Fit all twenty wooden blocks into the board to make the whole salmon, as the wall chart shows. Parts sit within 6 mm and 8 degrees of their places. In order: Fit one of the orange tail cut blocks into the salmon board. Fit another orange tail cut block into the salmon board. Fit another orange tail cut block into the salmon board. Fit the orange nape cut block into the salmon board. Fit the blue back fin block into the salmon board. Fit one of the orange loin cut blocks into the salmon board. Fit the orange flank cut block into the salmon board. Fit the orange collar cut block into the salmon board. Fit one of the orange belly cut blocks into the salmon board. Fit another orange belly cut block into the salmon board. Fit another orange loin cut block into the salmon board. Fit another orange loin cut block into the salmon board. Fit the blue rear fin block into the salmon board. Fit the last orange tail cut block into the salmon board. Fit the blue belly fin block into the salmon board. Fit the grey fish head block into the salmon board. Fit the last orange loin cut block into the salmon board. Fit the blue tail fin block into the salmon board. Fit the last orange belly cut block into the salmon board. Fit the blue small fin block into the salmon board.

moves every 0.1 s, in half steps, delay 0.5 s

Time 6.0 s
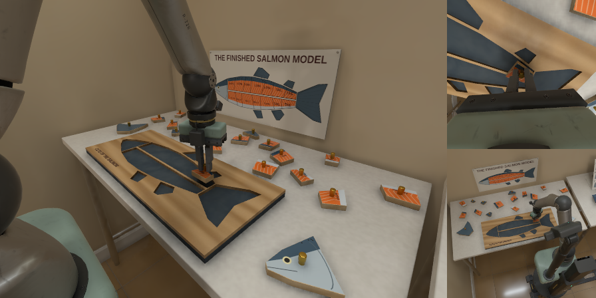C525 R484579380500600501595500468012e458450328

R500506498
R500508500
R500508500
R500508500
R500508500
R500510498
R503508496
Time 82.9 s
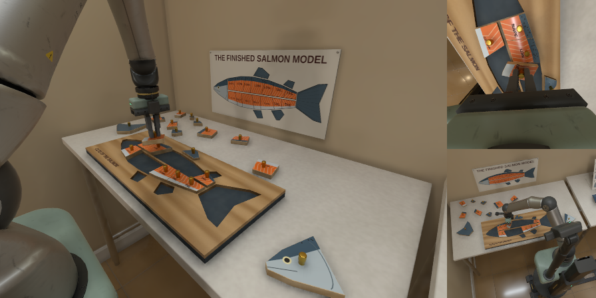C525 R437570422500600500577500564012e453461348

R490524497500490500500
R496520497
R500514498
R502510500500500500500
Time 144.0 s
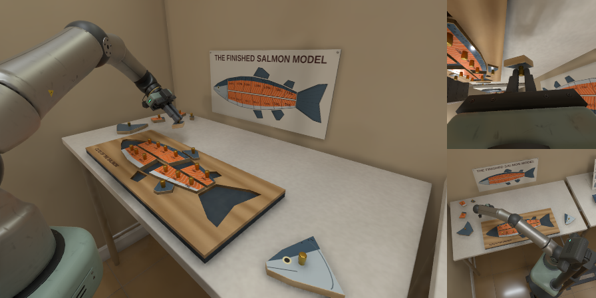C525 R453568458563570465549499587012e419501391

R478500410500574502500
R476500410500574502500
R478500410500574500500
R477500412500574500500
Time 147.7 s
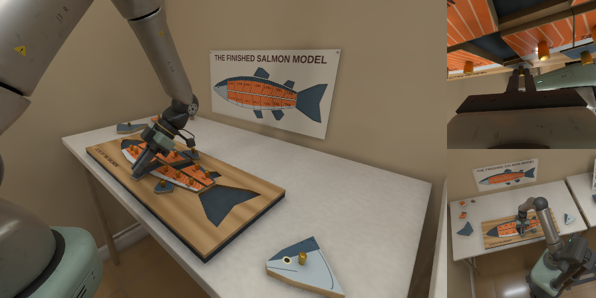C525 R434581383440570461554500416012e448465360

R500482500
R507466495502500498500
R518456488503498496507
R542468469505492491500
R567486454508488487500
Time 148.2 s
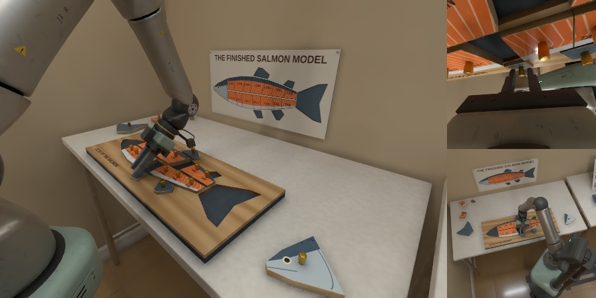C525 R434581383439569461554500416025e448465360

R583494440512488485500
R594498432515486482500
R598500430515484480500
R600500431515484482500
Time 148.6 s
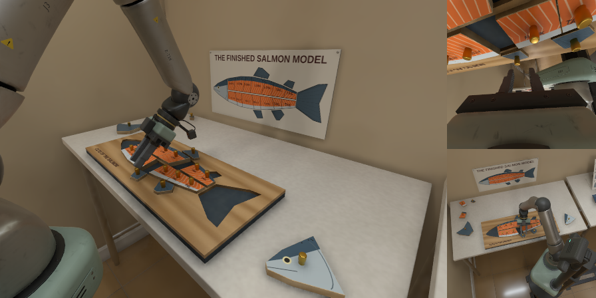C525 R437574381442572462555500416032e446460356

R600500429515484482500
R598500428515484482500
R598500430517484482500
R600502431517484482500
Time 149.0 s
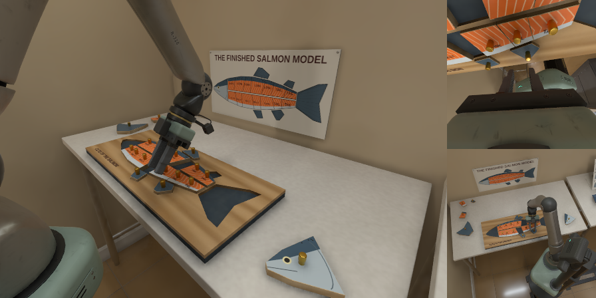C525 R456572368455582464563500422032e447454346

R600500431519484482500
R598500430518484484500
R600500429518484484500
R600500431518484484500
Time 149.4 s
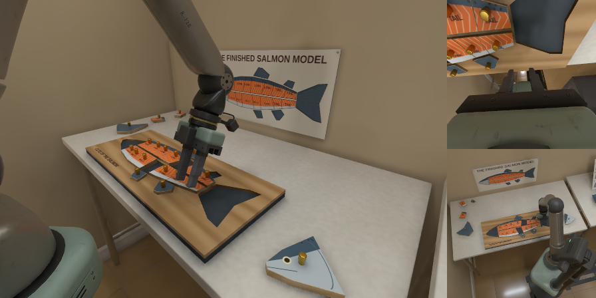C525 R478572352470591470572500430032e448450337

R598498430518486486500
R596500432520486487500
R589502439518486488500
R573506449513488490500
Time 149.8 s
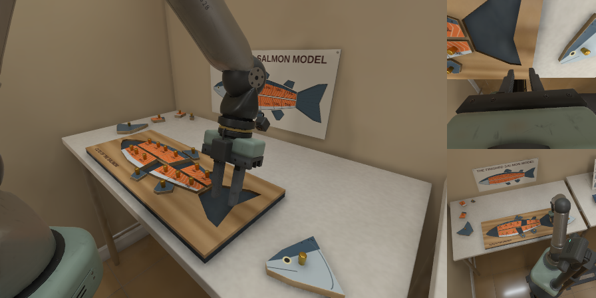C525 R499573337484597481579501439032e452448327

R547510468509492493500
R522514483504496497500
R509510495
hold
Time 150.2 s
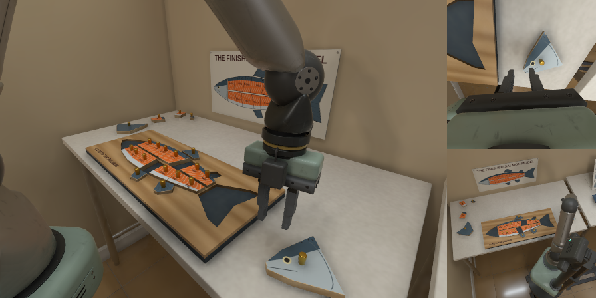C525 R521573321496600494586501448032e459449318

hold
R500514500
R500528500
R498540500
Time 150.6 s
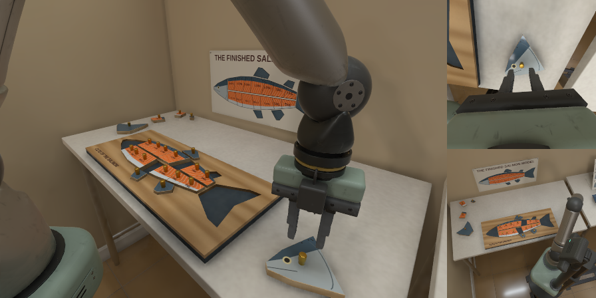C525 R530575315500600500588500453032e465452313

R498542500
R500538500502500498500
R500526500
R500514500
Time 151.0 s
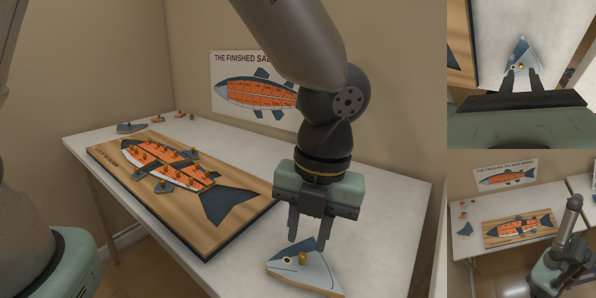C525 R530577315500600500588500453032e467453313

R502508500
R500504500
hold
hold
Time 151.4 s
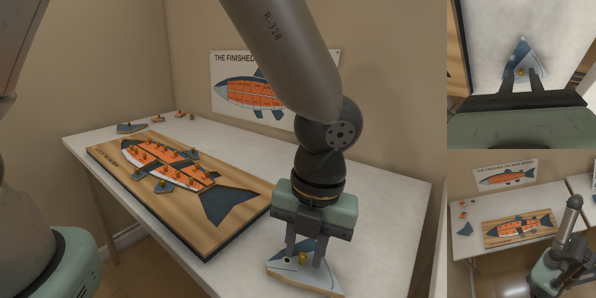C525 R529586315500600500588500453032e472456314

R500500500500500500468
hold
hold
hold
hold
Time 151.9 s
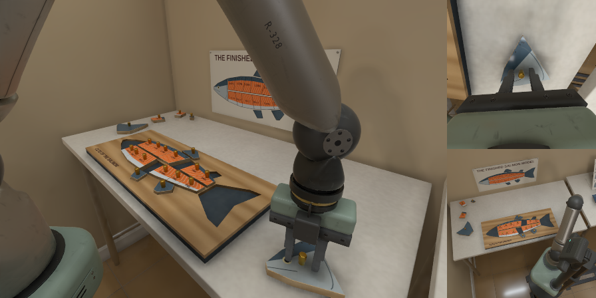C525 R529587315500600501588500453032e473457314

hold
R500492500
R500482500
R500458502
R495438507
R479434523500504500500
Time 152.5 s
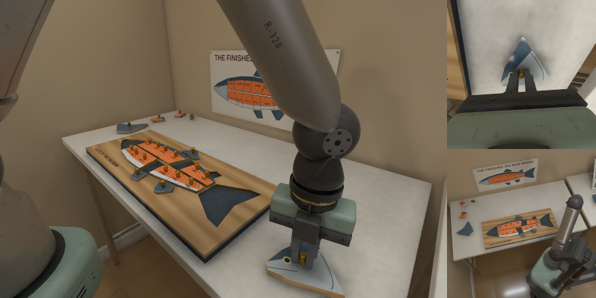C525 R529587315500600501588500453012e473457314

R460444541500508500500
R439464562500512500500
R427484579500514500500
R420496586500516500500
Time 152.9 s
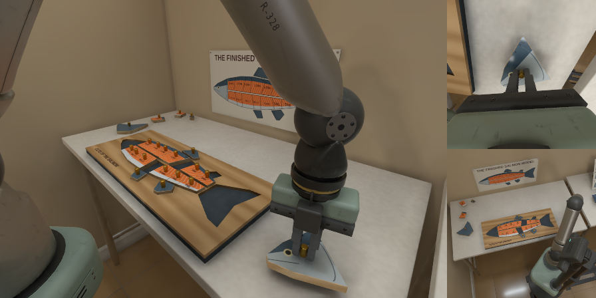C525 R529581315500600501588500453012e470455313

R418500588502516502500
R416500588502516502500
R415500590500516500500
R417498590500516500500
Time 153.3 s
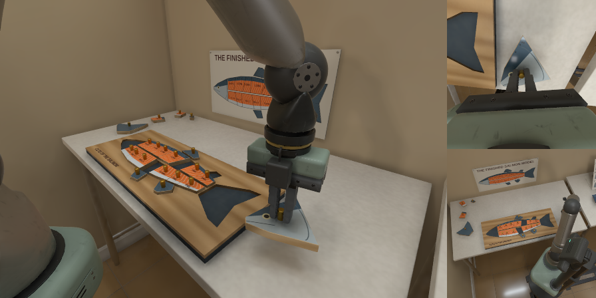C525 R519570326501600500585499447012e457448315

R418500588502516500500
R418500588502516500500
R418498588500516502500
R418500588500516502500
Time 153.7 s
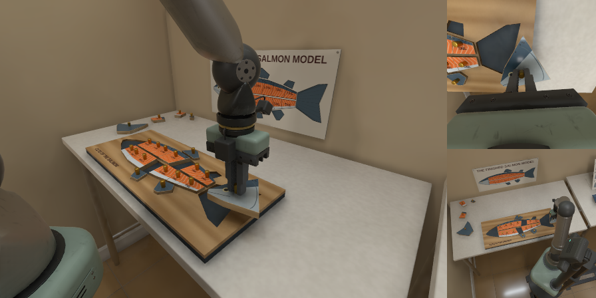C525 R501570346501600500578500437012e447444320

R418500588502516500500
R418500588502516500500
R418500588500516500500
R418500588500516500500e483510538
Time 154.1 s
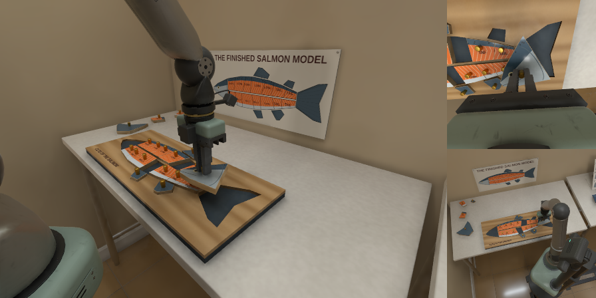C525 R483570365501600500569499428012e438443325

R416498588502516502500
R418500588502516502500
R416500588500516500500
R418500588500516500500
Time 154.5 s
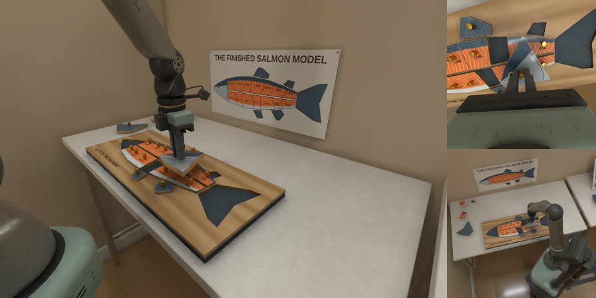C525 R465570385501600500560499420012e433444332

R418498588502516500500
R418500588502516500500
R418500588500516500500
R418500588500516500500
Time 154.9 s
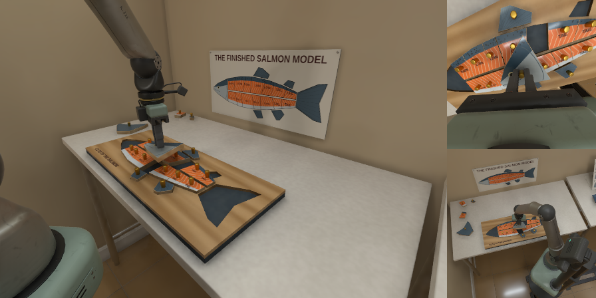C525 R446570404501600500550500413012e428447341

R418500586502516500500
R427500577502514500500
R441506563502510500500
R462520539502506500500
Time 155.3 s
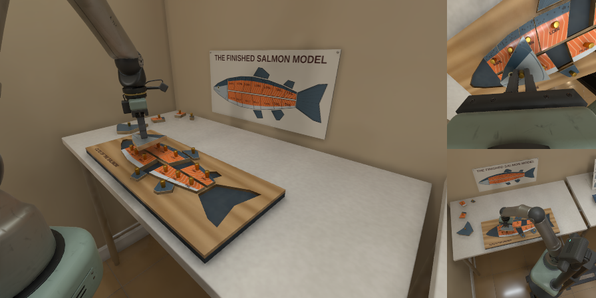C525 R428570424501600500538499408012e421453353

R481530520500504500500
R495528507
R500520502
R500514498
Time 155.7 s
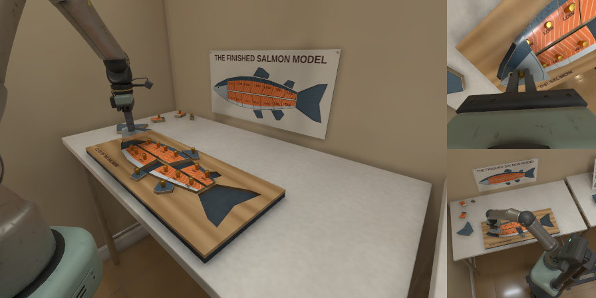C525 R411571441501600500528499404012e412461364

R500510500
R500508500
R500506500
hold
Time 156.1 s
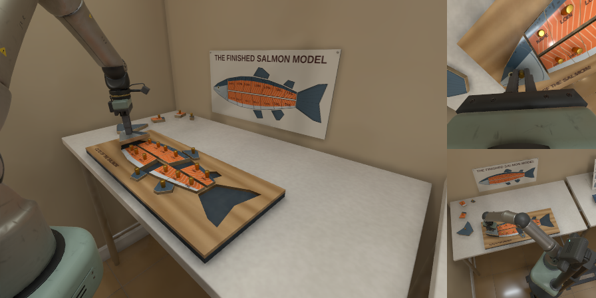C525 R407576446501600500525499403012e409467370

hold
hold
R500500500
R500504500
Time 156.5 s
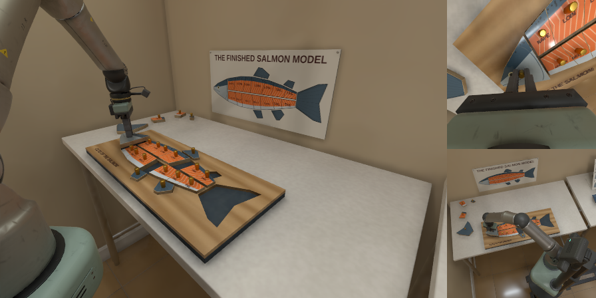C525 R407579445501600500525499403012e409468371

R500506500
R500508500
R500508498
R500508498
R500508500
R500510500
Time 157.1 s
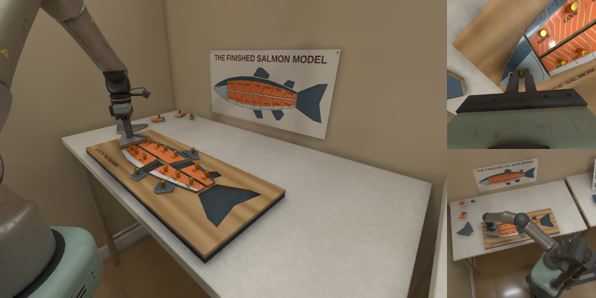C525 R407580446501600500525500403012e409468371

R500510500
R500508500
hold
hold
